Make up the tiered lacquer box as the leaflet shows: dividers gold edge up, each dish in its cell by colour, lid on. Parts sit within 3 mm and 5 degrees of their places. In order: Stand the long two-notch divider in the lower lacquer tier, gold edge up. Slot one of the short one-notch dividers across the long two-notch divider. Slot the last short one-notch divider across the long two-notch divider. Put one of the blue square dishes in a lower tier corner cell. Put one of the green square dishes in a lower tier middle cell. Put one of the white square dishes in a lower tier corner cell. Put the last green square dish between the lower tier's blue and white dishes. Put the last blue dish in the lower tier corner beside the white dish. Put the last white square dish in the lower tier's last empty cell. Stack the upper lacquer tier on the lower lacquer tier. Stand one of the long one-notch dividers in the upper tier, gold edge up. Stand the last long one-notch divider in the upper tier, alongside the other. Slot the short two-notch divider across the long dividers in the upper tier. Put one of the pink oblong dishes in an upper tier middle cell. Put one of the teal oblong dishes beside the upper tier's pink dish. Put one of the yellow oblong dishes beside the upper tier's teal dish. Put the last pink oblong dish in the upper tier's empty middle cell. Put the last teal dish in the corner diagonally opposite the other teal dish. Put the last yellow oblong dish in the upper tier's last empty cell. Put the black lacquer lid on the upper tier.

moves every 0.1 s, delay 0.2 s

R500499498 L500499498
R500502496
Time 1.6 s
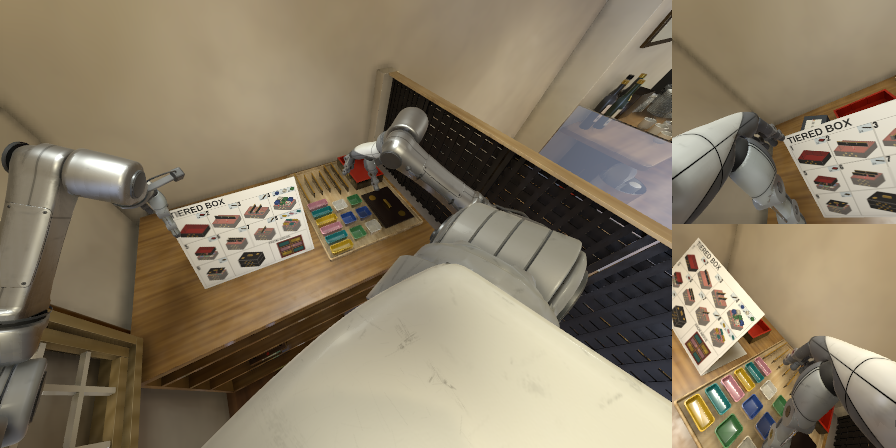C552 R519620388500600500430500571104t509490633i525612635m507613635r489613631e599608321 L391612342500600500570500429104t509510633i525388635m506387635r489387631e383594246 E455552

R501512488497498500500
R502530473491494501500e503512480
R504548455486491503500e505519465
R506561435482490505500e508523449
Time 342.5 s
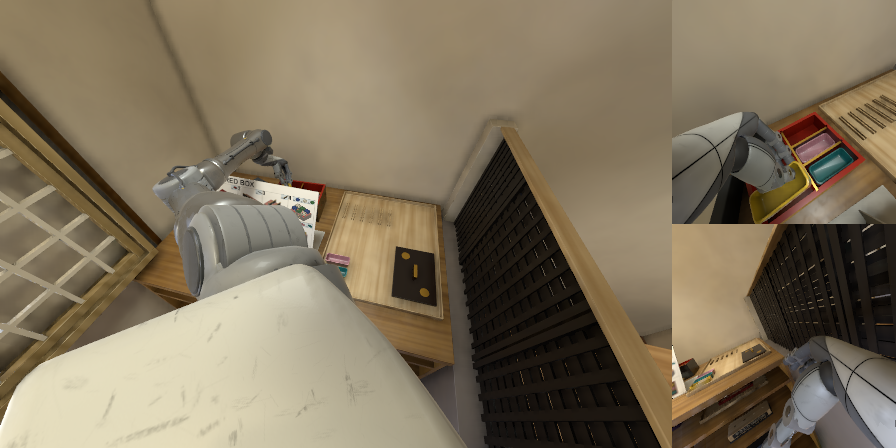C549 R536660200464552577586486550104t509490633i525612635m506613635r489613631e454607144 L448651440528590467464478409000t517457634i525442634m506444633r489456571e414586348 E564548

hold
L502499499
hold
hold
hold
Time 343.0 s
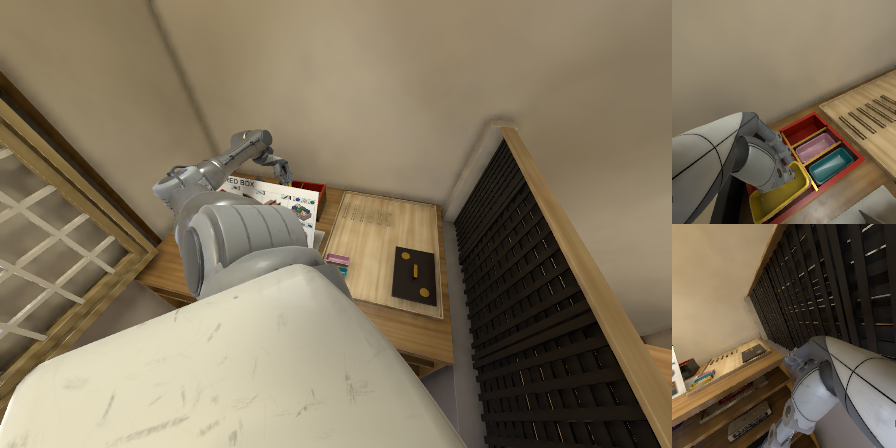C549 R536660201464552577586486550104t509490633i525612635m506613635r489613631e454607144 L448651440528590467464478409000t517457634i525442634m506444633r489456571e414586348 E564548

L499500501498501494500
L498503502497502489500
L499510501498501492500
L501516499
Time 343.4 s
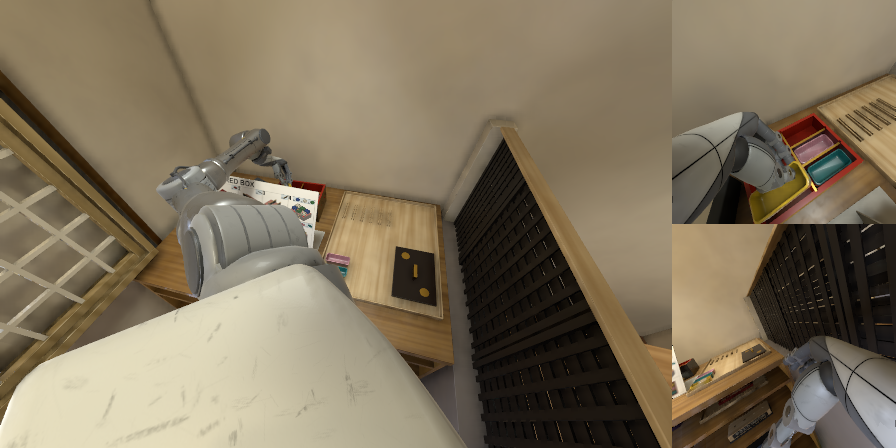C549 R536660201464552577586486550104t509490633i525612635m506613635r489613631e454607145 L447652441535587465461480410000t517457634i525442634m506444633r489456571e417588351 E564548

L501519498500500500500
L501521498
L501519499
L501514500
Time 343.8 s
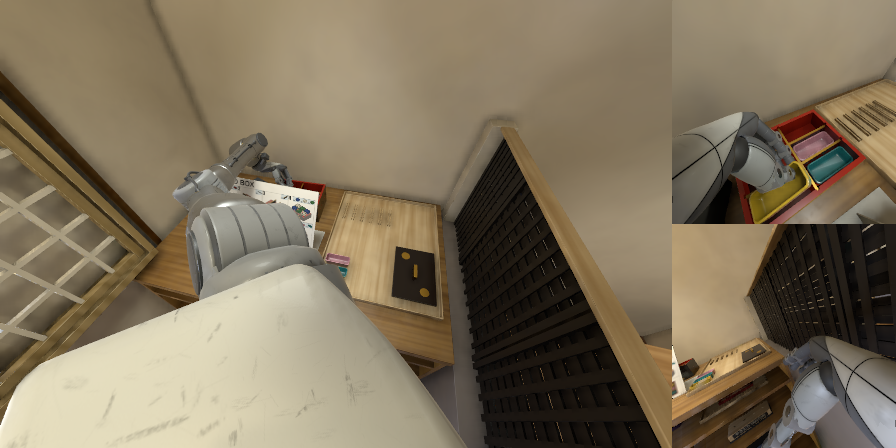C549 R536660200464552577586486550104t509490633i525612635m506613635r489613631e454607144 L447659441537586464460480411000t517457634i525442634m506444633r489456571e421591352 E564548

L501507500
hold
Lt501496499i498507497m500504498
Lt501494498
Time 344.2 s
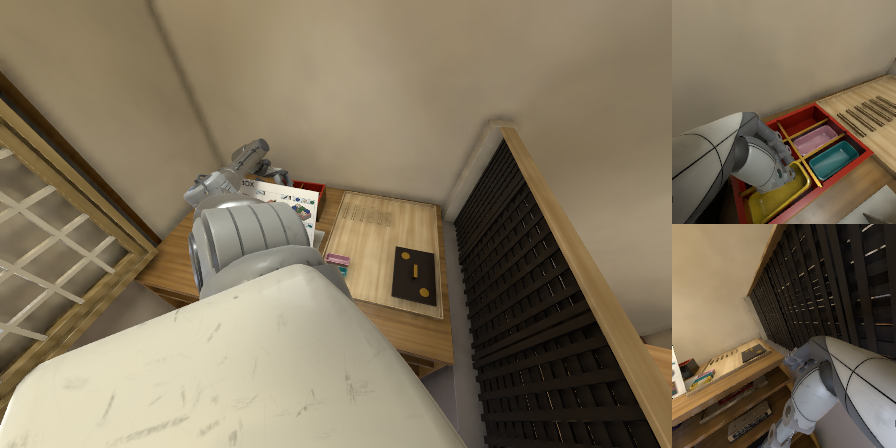C549 R536660201464552577586486550104t509490633i525612635m506613635r489613631e454607145 L447664441537586464460480410000t517458634i525442634m506445632r489456571e425593354 E564548

Lt500501499i499498500m500495502
Lt500503498m499496500
Li499496500
Lt500504498i500497500m499496500
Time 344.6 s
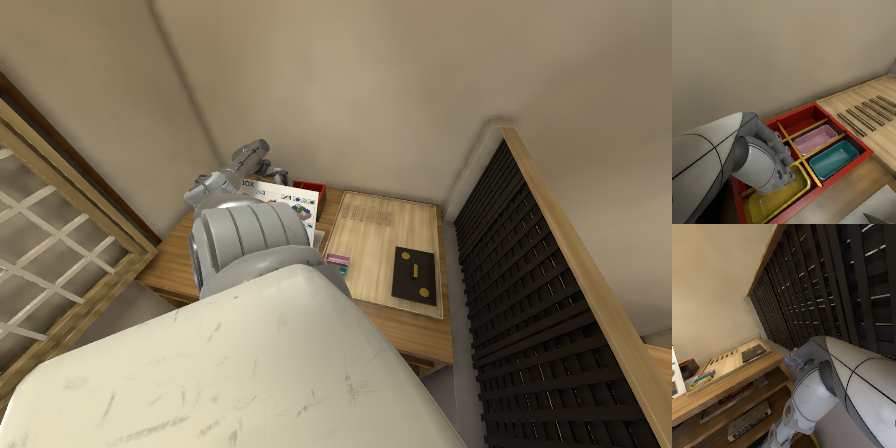C549 R536660201464552577586486550104t509490633i525612635m506613635r489613631e454607145 L447664441537586464460480410002t517461634i524441634m506444631r489456571e425594354 E564548

Lt499506500i501497500m500494502
Lt499504501i502497500m501493503
Li501497500
L501500499t500500501m502493503
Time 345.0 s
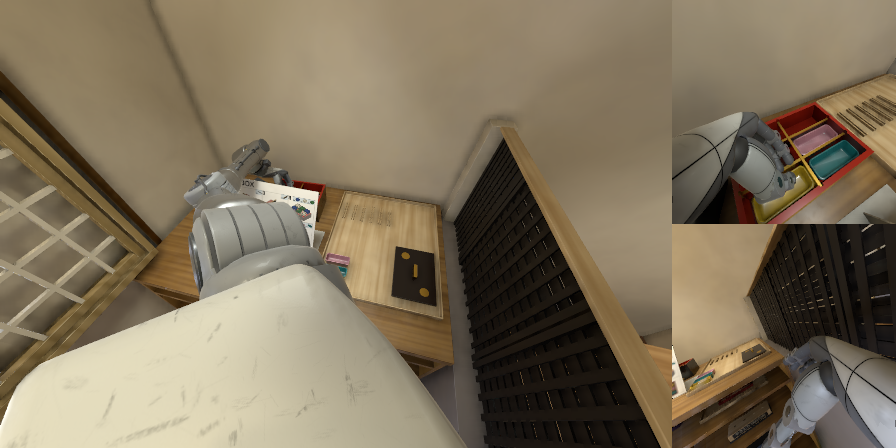C549 R536660201464552577586486550104t509490633i525612635m506613635r489613631e454607145 L447665441537586464460480410010t516466633i525438634m506442630r489456571e425594354 E564548

Lm502493503
hold
Lm500493503
hold
Lm499493503
L501500499i501496501m500493505
L501490499i501497501m500492505
L503479499t500496499i500498501m500494504r500500499
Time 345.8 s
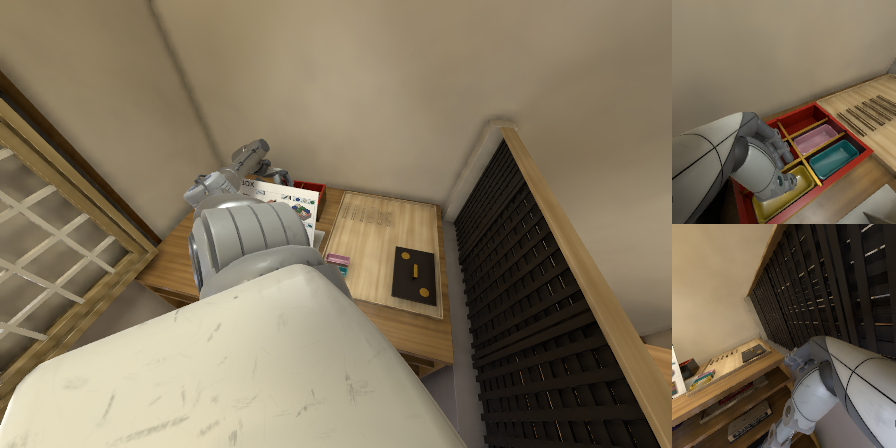C549 R536660201464552577586486550104t509490633i525612635m506613635r489613631e454607145 L447664441537586464460480410013t516466634i525436634m506439630r489456571e425594354 E564548

L516477497501500501500t501490498i499503500m500501500r500500497
L534483494501500502500t501484495i499507498m500506497
L547489491501500504500t500502501i500500501m500500501r500500501
L553494491501499505500t499504501i501499500m500498501e496498497
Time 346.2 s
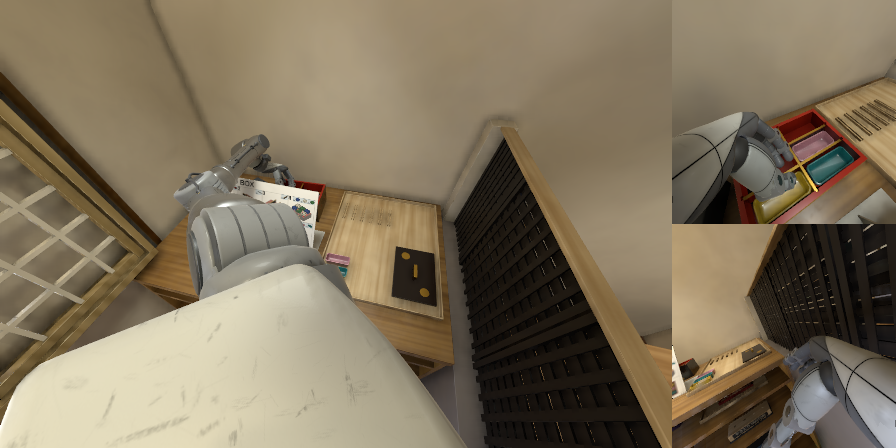C549 R536660200464552577586486550104t509490633i525612635m506613635r489613631e454607144 L452657440536587465461480410010t517460633i525434635m507434634r489456569e419591349 E564548

L555497492501499505500t499501501i500501500m500500501r500500499
L555498492502499505500t499504501i500499500m500499500r500500501
L554498489502499505500t500499500i500501500m500502500r499500500
L552499485502500505500t499505502i500498501m500499501r500500502
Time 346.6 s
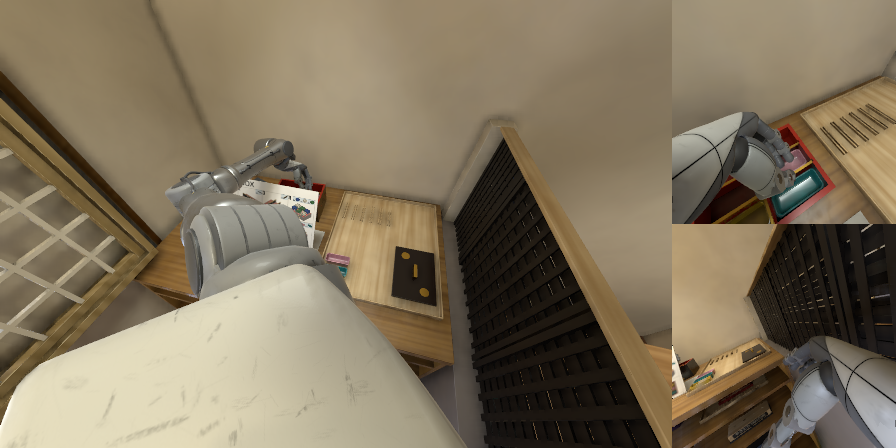C549 R536660201464552577586486550104t509490633i525612635m506613635r489613631e454607145 L474655437529590467463479409008t517459633i525436634m507435634r489456570e419591350 E564548

L550498478502500506500
L546498471502499506500
L539499463502499506500t500501500
L531499456501499506500
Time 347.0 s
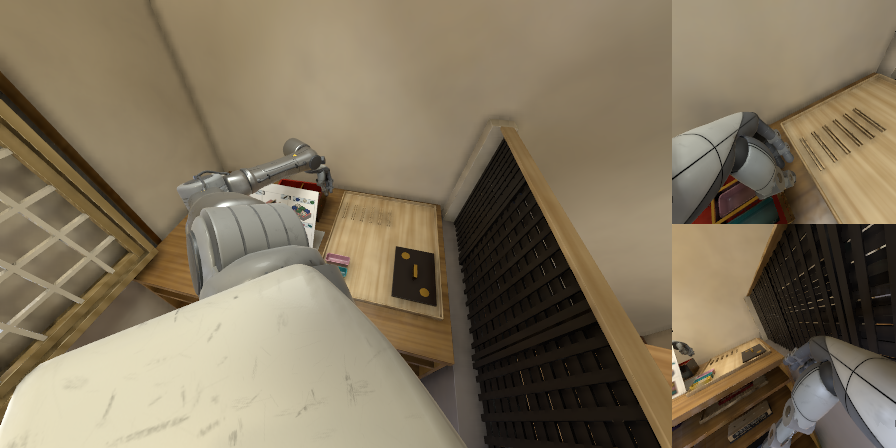C549 R536660201464552577586486550104t509490633i525612635m506613635r489613631e454607144 L496655429521593470466478409013t516464635i525435635m507435635r489456571e422593352 E564548

L521499451501500506500
L514499448501500506500
L507500447500500506500
L503501446500500506500
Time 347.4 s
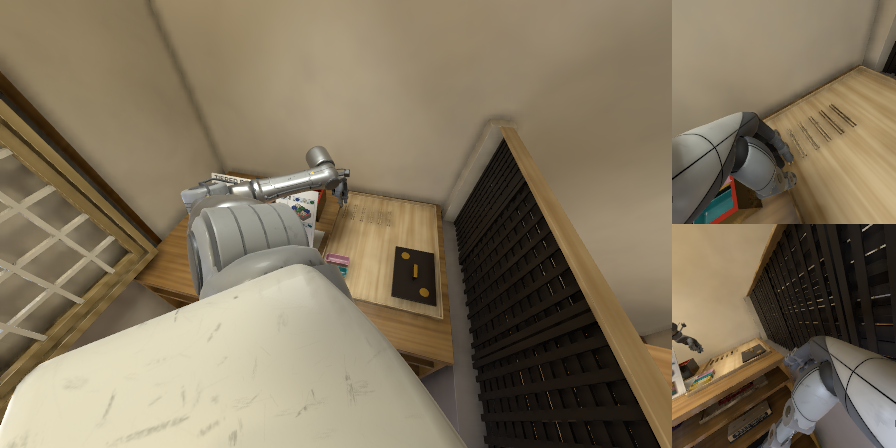C549 R536660201464552577586486550104t509490633i525612635m506613635r489613631e454607145 L507655410512596473470478407014t516464634i525434635m507434635r489456571e420597347 E564548

L501503446500500506500
L500505447500499506500
L500510450500499506500
L500516454500500506500
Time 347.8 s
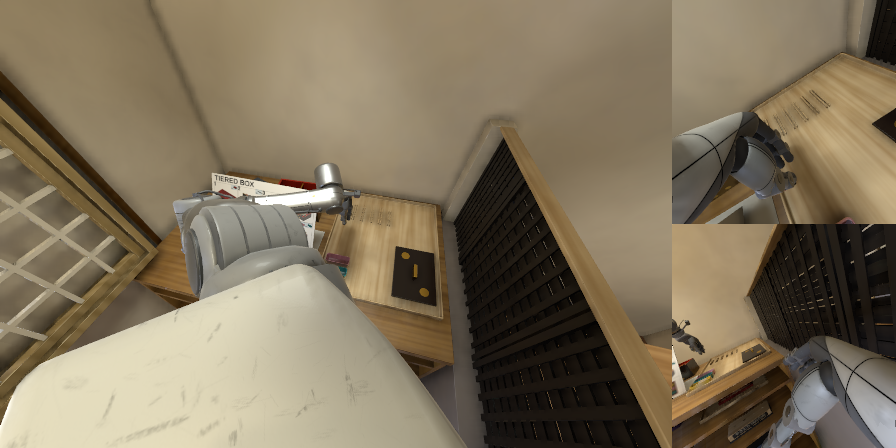C549 R536660201464552577586486550104t509490633i525612635m506613635r489613631e454607145 L508655387504597476473478406014t516464634i525434635m507434635r489456571e416601341 E564548

L501524468499500505500
L501530484499500504500
L501530494500500503500
L501525498500500502500e505508497
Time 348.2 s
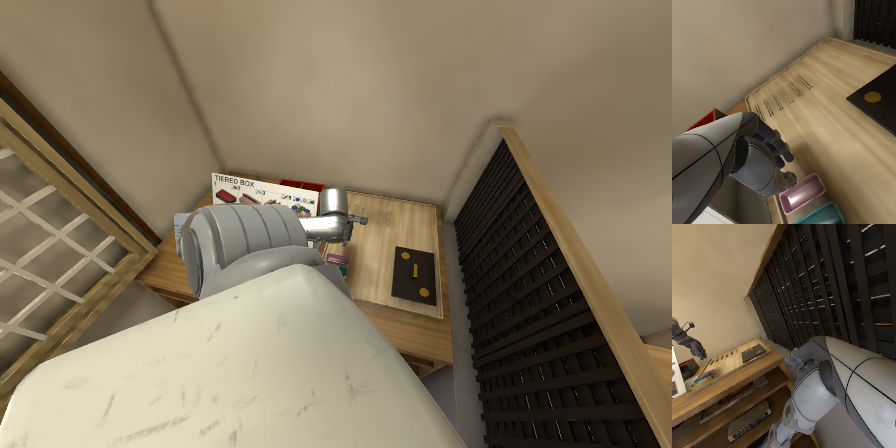C549 R536660201464552577586486550104t509490633i525612635m506613635r489613631e454607145 L508664371497597476475476406014t516464634i525434635m507434635r489456571e417608335 E564548

L501515499
L500505499
L500500499
hold
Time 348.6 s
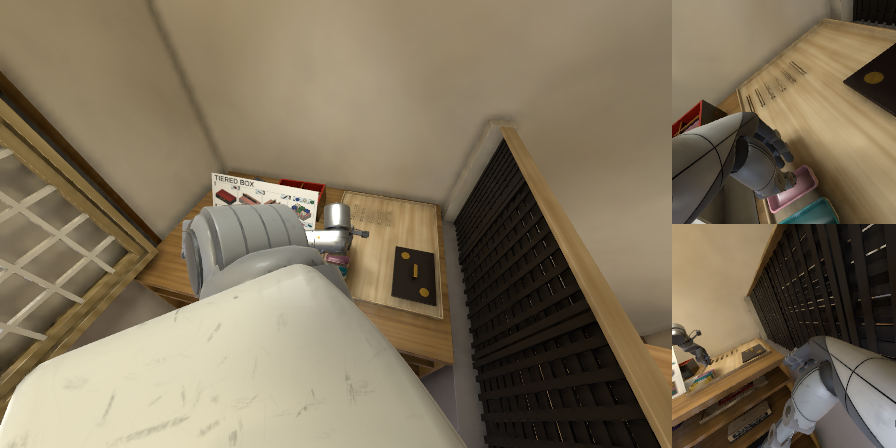C549 R536660201464552577586486550104t509490633i525612635m506613635r489613631e454607145 L508673370495597476476476406014t516464634i525434635m507434635r489456571e419611334 E564548

hold
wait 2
L500500499
hold
hold
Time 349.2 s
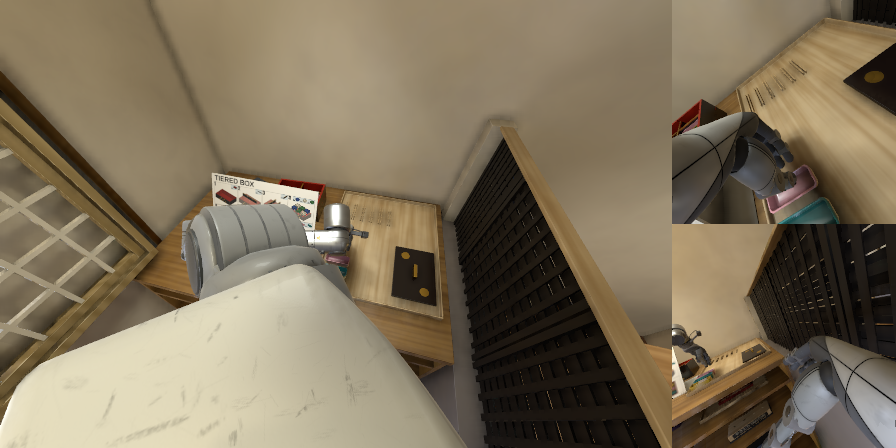C549 R536660201464552577586486550104t509490633i525612635m506613635r489613631e454607145 L508673370495597476476476406014t516464634i525434635m507434635r489456571e419611334 E564548

L502510500500501501500
L502521500
L502523500501501501500
L501518499
L500510499
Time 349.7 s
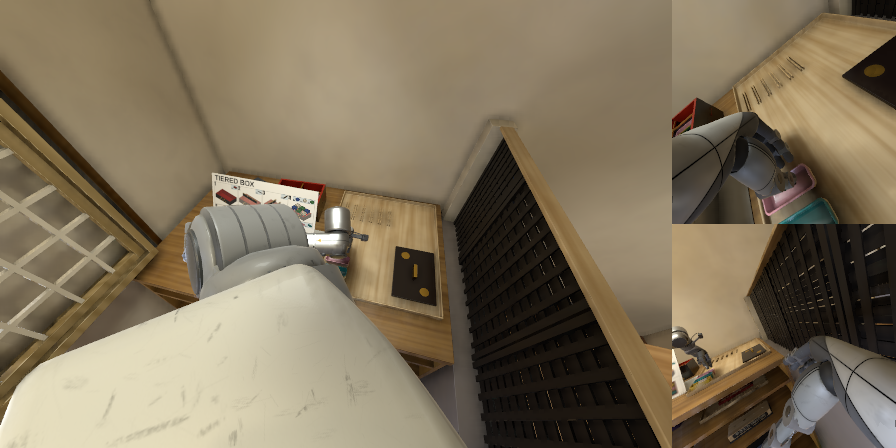C549 R536660201464552577586486550104t509490633i525612635m506613635r489613631e454607145 L508679370494597476475475406014t516464634i525434635m507434635r489456571e420614333 E564548

hold
hold
hold
Lt501493500i500505499m500506498
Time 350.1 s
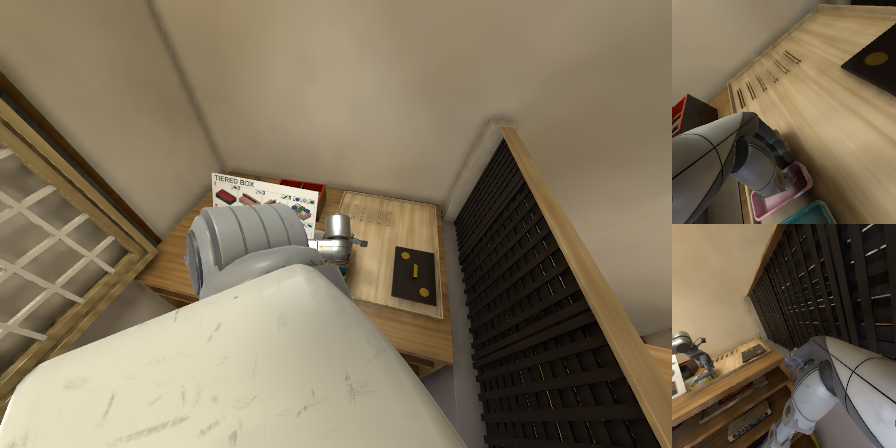C549 R536660201464552577586486550104t509490633i525612635m506613635r489613631e454607145 L508683370493597477475476406014t516464634i525434635m507434635r489456571e421615332 E564548

hold
L501499499t501492499i500505499m500506498
Lt501495499i499505499m500505498
Li499505499m499505498
Lt501495499i499505499m499505499
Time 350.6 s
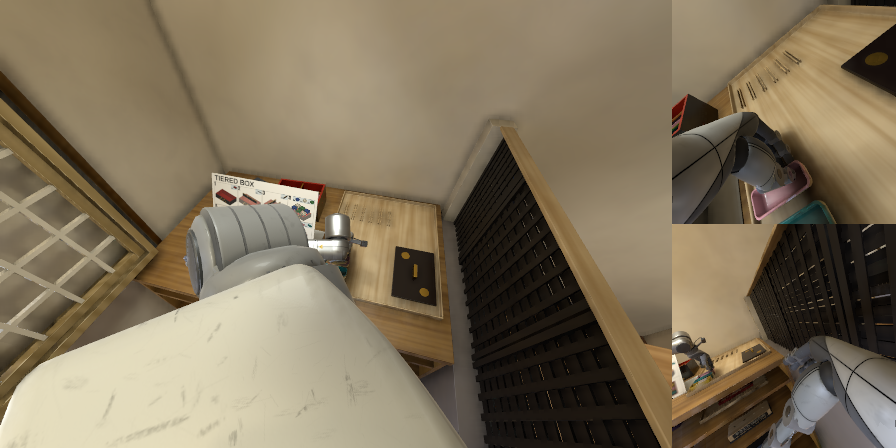C549 R536660201464552577586486550104t509490633i525612635m506613635r489613631e454607145 L508683370493597477475476406002t517458634i525440634m507440633r489456571e421615332 E564548

Lt501493498i499506498m499505498
Lt502491497i499507497m500506498
Lt502490497i499507497m500507497
Lt502488496i499507497m500507496
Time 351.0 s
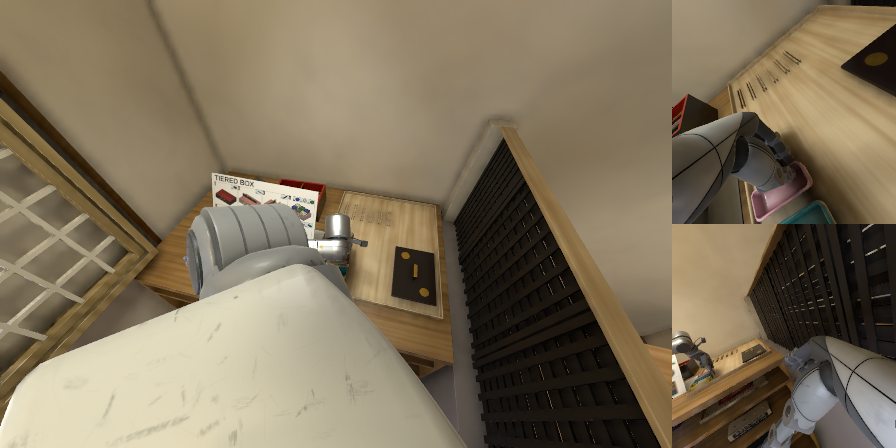C549 R536660201464552577586486550104t509490633i525612635m506613635r489613631e454607145 L508683370493597477475476406000t517458635i525442634m506443633r489456571e421615332 E564548

Lt503487496m500507496
hold
L501498499
L501493499
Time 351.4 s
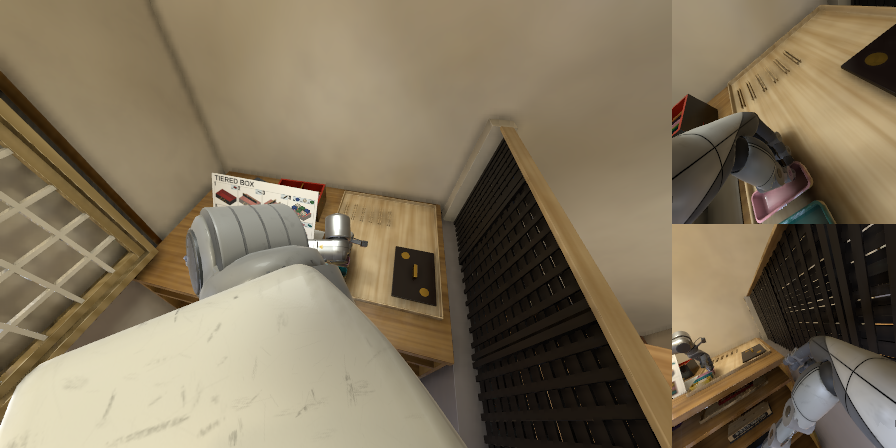C549 R536660201464552577586486550104t509490633i525612635m506613635r489613631e454607145 L508683370493597477475476406000t517458635i525443634m506444633r489456571e421615331 E564548

L501486500
L501480500
L501478499
L501485498
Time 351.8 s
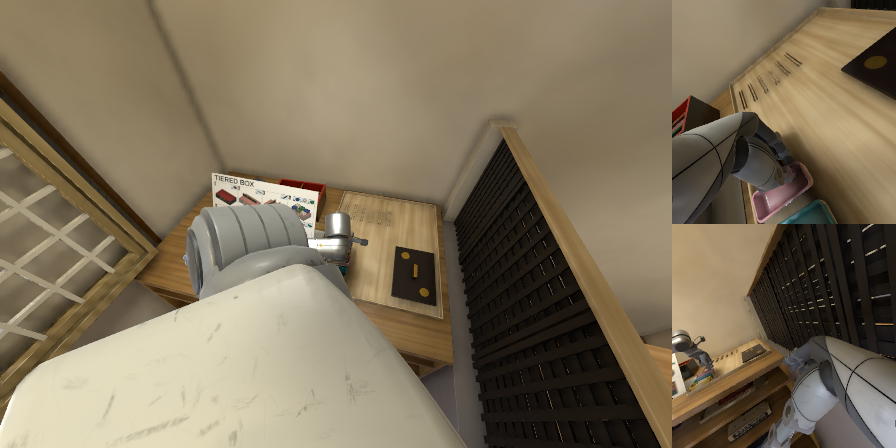C549 R536660201464552577586486550104t509490633i525612635m506613635r489613631e454607145 L508679370493597477475476406000t517458635i525443634m507444633r489456571e420613333 E564548

hold
hold
hold
L501486501499500499500e497491506
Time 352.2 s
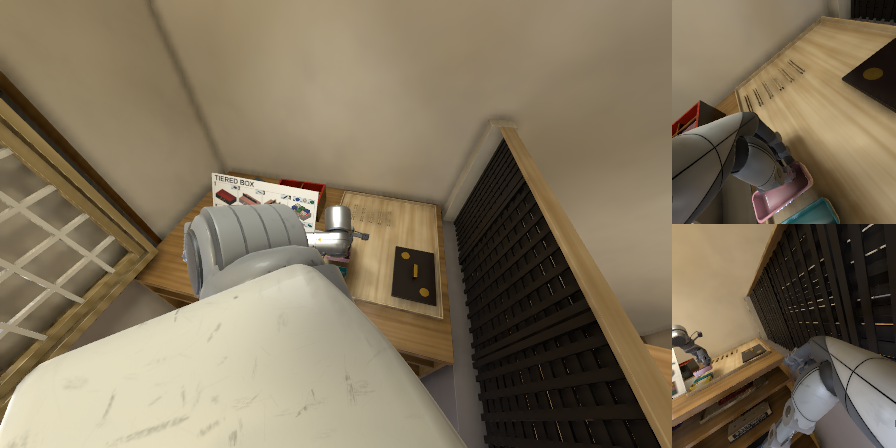C549 R536660201464552577586486550104t509490633i525612635m506613635r489613631e454607145 L508674370493597477475476406000t517458635i525443634m507444633r489456571e420612334 E564548

L501472503499500498500e494485510
L500462508500500498500
L500458516500500497500
L502460527499501496500
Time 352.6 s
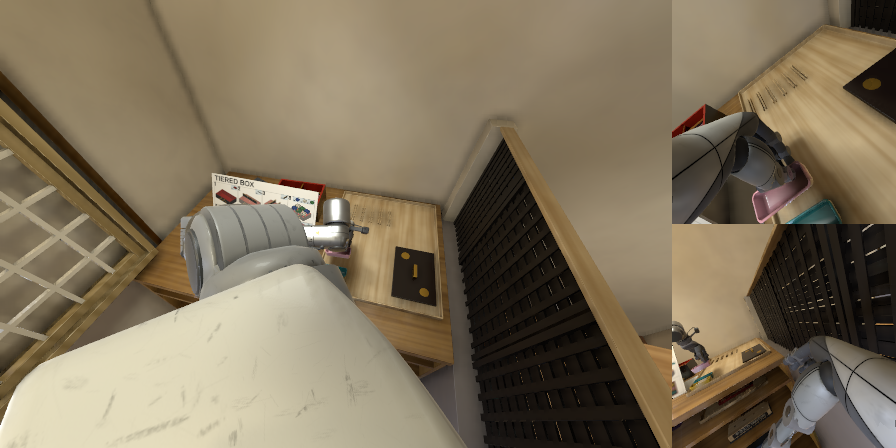C549 R536660201464552577586486550104t509490633i525612635m506613635r489613631e454607145 L508664372496597477475476406000t517458635i525443634m507444633r489456571e417607337 E564548

L503466538498501497500
L504475547499500496500
L504483551499500496500
L503491553499500496500
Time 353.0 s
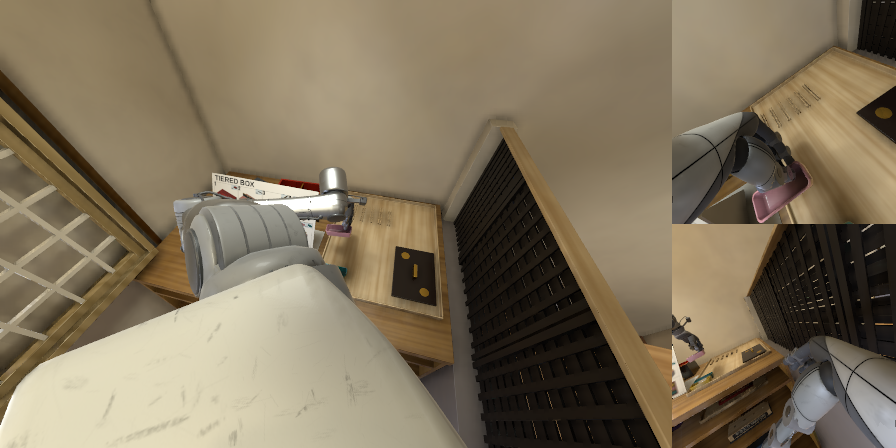C549 R536660201464552577586486550104t509490633i525612635m506613635r489613631e454607145 L509650388502597474472476407000t517458635i525443634m507444633r489456571e418598345 E564548

L502496554500500495500
L498498554500500495500
L492499553500500495500
L484500551500500495500
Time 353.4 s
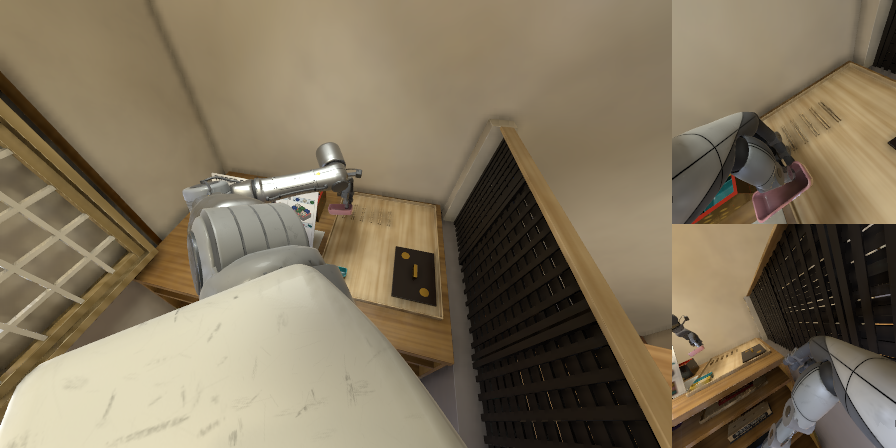C549 R536660201464552577586486550104t509490633i525612635m506613635r489613631e454607145 L510648411508596472470475408000t517458635i525443634m507444633r489456571e424595352 E564548

L476500548500500495500
L467499543500500496500
L460500536500500496500
L453500529500500496500
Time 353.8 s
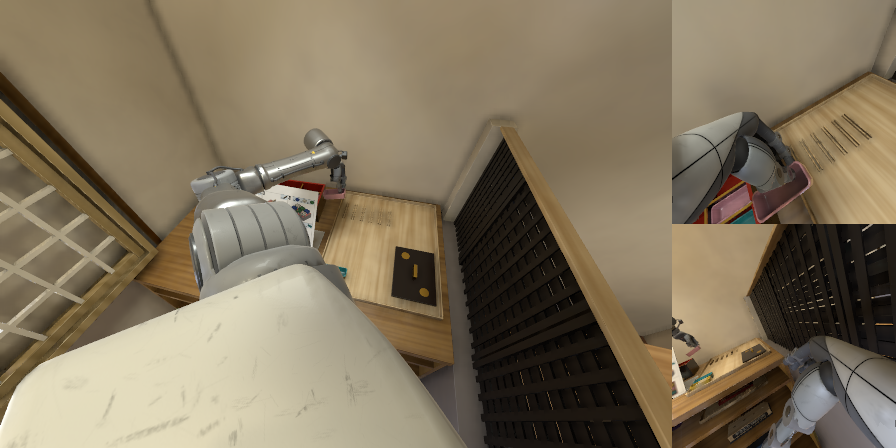C549 R536660201464552577586486550104t509490633i525612635m506613635r489613631e454607144 L501648433515594470467476409000t517458635i525443634m507444633r489456571e427591357 E564548

L450499523500500496500
L447499518500500496500
L447500514500499496500
L449500512500499497500
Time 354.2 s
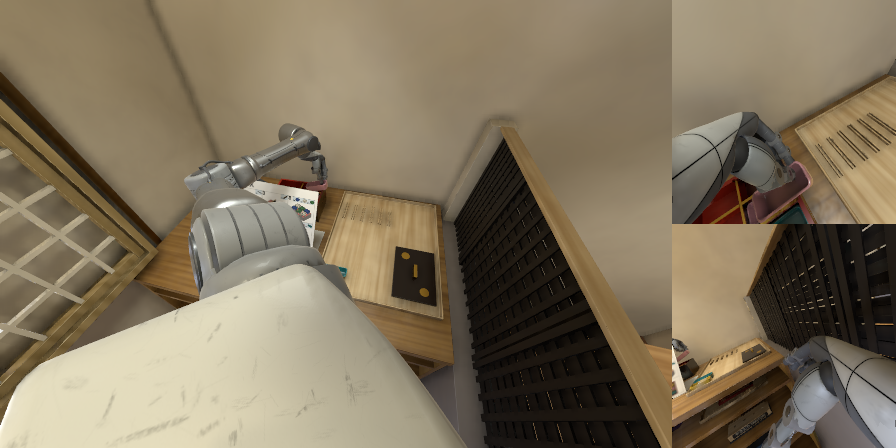C549 R536660201464552577586486550104t509490633i525612635m506613635r489613631e454607144 L479648444522592468465477409000t517458635i525443634m507444633r489456571e424588356 E564548

L452501512499500497500
L458501511499501497500
L464502509
L474505507500500500500
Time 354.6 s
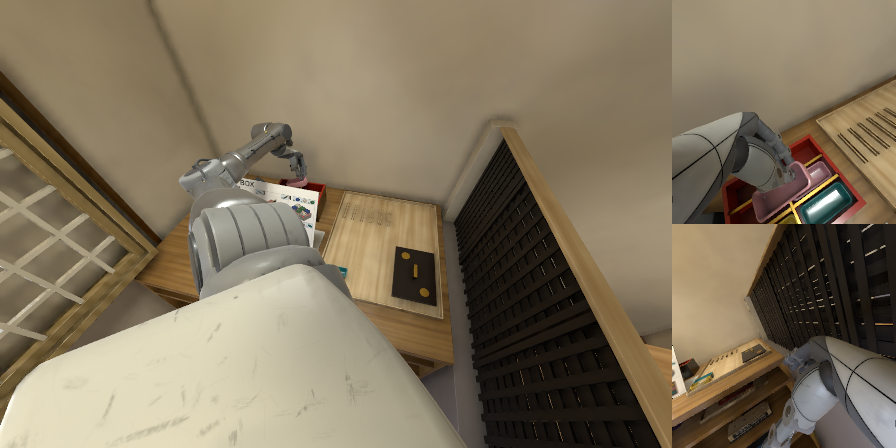C549 R536660201464552577586486550104t509490633i525612635m506613635r489613631e454607144 L459649450527590467464478409000t517458635i525443634m507444633r489456571e425586358 E564548

L484508504500500500500
L493506501
hold
hold
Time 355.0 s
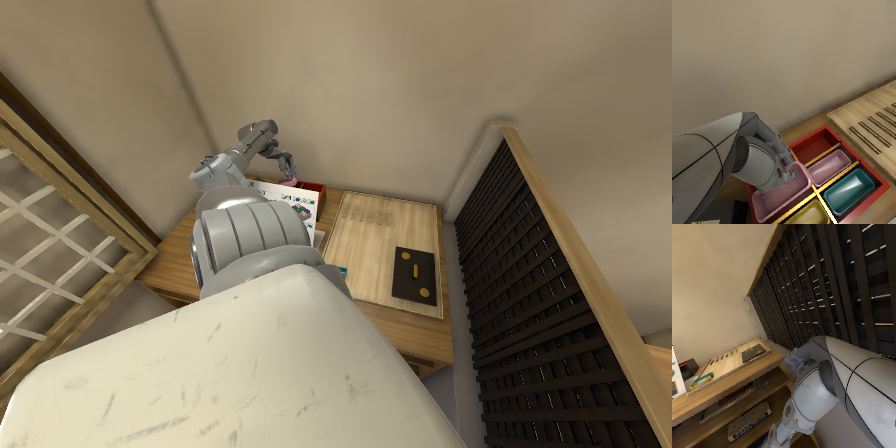C549 R536660200464552577586486550104t509490633i525612635m506613635r489613631e454607144 L450652452529590467463478410000t517458635i525443634m507444633r489456571e429585361 E564548

hold
L501499498
hold
L499500499499499498500
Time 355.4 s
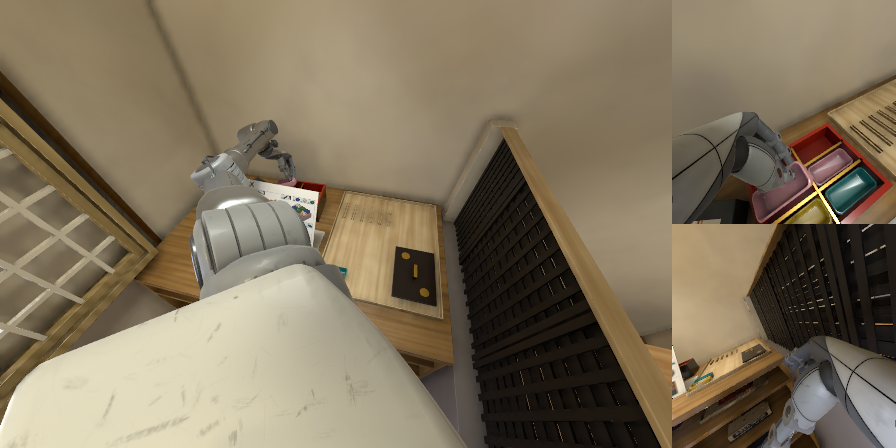C549 R536660200464552577586486550104t509490633i525612635m506613635r489613631e454607144 L450652452528590467463478409000t517458635i525443634m507444633r489456571e429586361 E564548

L498503499498499497500
L500509499498499498500
L501514499
L501518499
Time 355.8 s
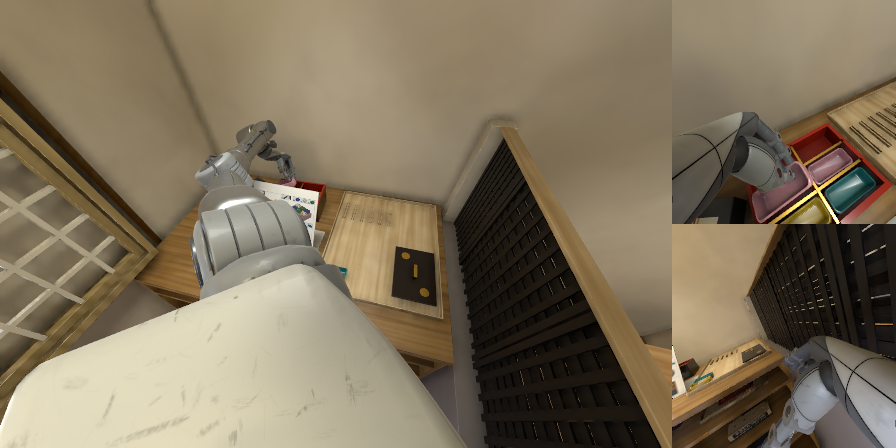C549 R536660201464552577586486550104t509490633i525612635m506613635r489613631e454607144 L450654452531588465464477410000t517458635i525443634m507444633r489456571e433586363 E564548

L501521498
L501518499
L501513498e534491518
L502505497e521492512
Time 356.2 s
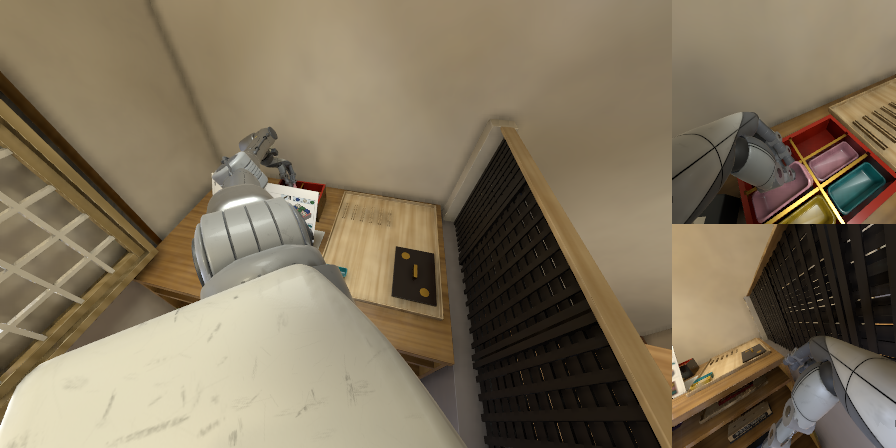C549 R536660200464552577586486550104t509490633i525612635m506613635r489613631e454607144 L449663452532588465464477410000t517458635i525443634m507444633r489456571e443587367 E564548

Le507497504
Lt501495498i498506498m500503499
Lt502492497i498507497
Lt500501499i499497500m500495502
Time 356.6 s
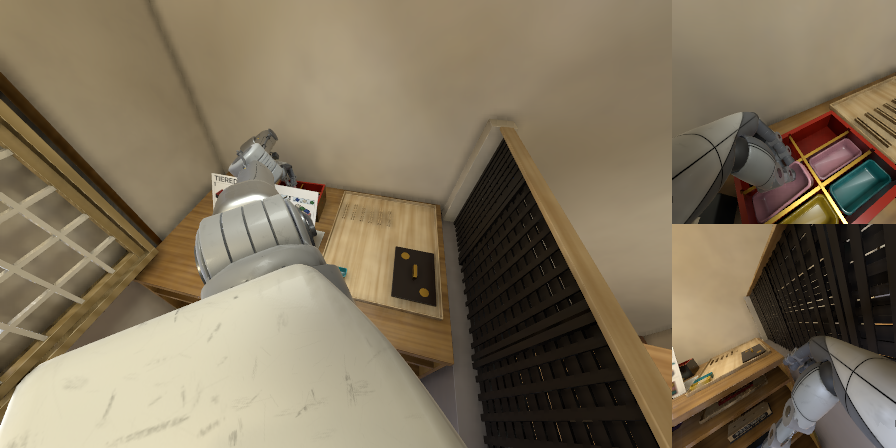C549 R536660201464552577586486550104t509490633i525612635m506613635r489613631e454607145 L449665452531588465464477409000t517459635i525443634m507445632r489456571e449585370 E564548

Lt500503498m500496500
Lm499496500
Lt499505499i500497500m499496500
Lt499507501i501497500m499494502
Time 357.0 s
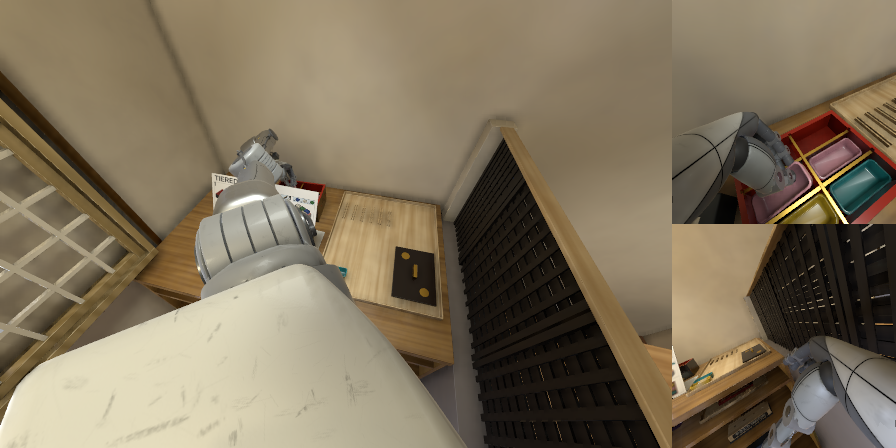C549 R536660201464552577586486550104t509490633i525612635m506613635r489613631e454607145 L449665452531588465464477410004t517462633i524441634m506444631r489456571e449585370 E564548

Li501497500m500493503
Lt499503501i501497500m501493503
hold
Lm502493503
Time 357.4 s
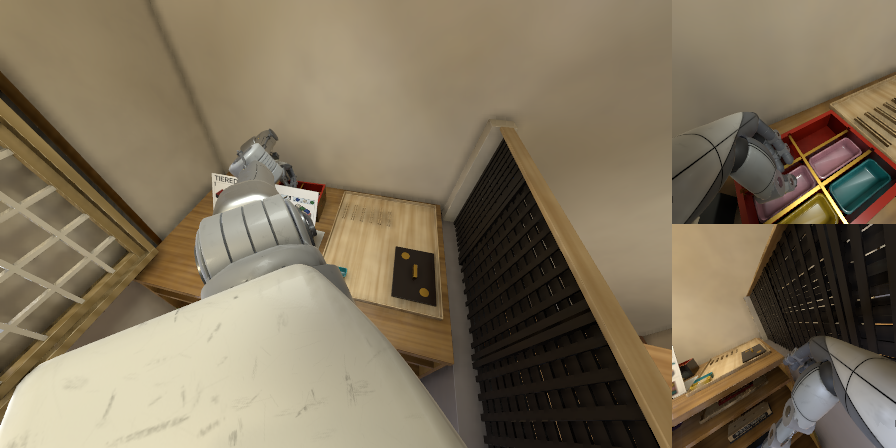C549 R536660201464552577586486550104t509490633i525612635m506613635r489613631e454607145 L449665452531588465464477410013t515469634i525437634m506442630r489456571e449585371 E564548

hold
Lm502493503
hold
Lm500493503
hold
L501495500m499493503e487505493
L501490499
L500484498t500499500m499497502
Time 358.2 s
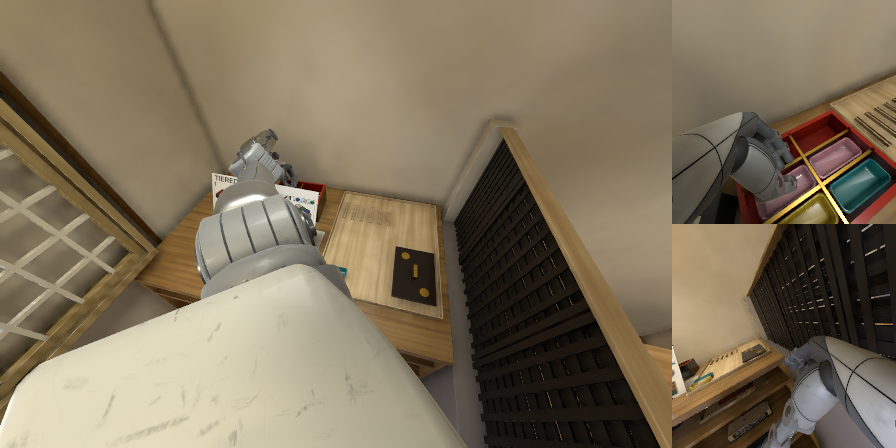C549 R536660201464552577586486550104t509490633i525612635m506613635r489613631e454607145 L449664452531588465464477410015t515469634i525436634m507438631r489456571e447585370 E564548

L500478497i500500501m500501501
L502475497t500499500m500502501
L502477497t500499500
L501485498i500499501
